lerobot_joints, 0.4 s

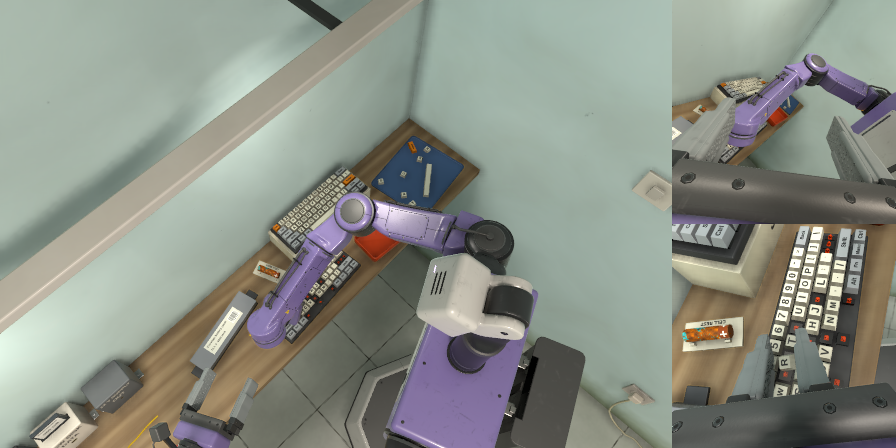R joints 83 3 68 78 21 139 108, 472 -87 62, 6 -69 -72, -100 -9 0, 25. L joints 139 88 44 116 152 70 -77, 432 207 385, 7 -99 -14, -90 -12 41, 94. Torso joints 823. Base. Camera 157 264 1376, 20 -40 -89, -91 -41 -3
{"right_j1.pos": 83.3, "right_j2.pos": 3.4, "right_j3.pos": 68.4, "right_j4.pos": 78.0, "right_j5.pos": 20.6, "right_j6.pos": 139.4, "right_j7.pos": 108.4, "right_grip.pos": 26, "left_j1.pos": 139.3, "left_j2.pos": 88.4, "left_j3.pos": 44.4, "left_j4.pos": 115.5, "left_j5.pos": 152.3, "left_j6.pos": 70.5, "left_j7.pos": -77.1, "left_grip.pos": 100, "t1.pos": 823.1, "forward.pos": 0.0, "left.pos": 0.0, "turn_left.pos": 0.0}

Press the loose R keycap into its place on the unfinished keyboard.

{"right_j1.pos": 84.5, "right_j2.pos": 10.0, "right_j3.pos": 68.5, "right_j4.pos": 92.1, "right_j5.pos": 17.0, "right_j6.pos": 129.6, "right_j7.pos": 104.8, "right_grip.pos": 26, "left_j1.pos": 139.3, "left_j2.pos": 88.4, "left_j3.pos": 44.4, "left_j4.pos": 115.5, "left_j5.pos": 152.3, "left_j6.pos": 70.4, "left_j7.pos": -77.1, "left_grip.pos": 100, "t1.pos": 823.1, "forward.pos": 0.0, "left.pos": 0.0, "turn_left.pos": 0.0}
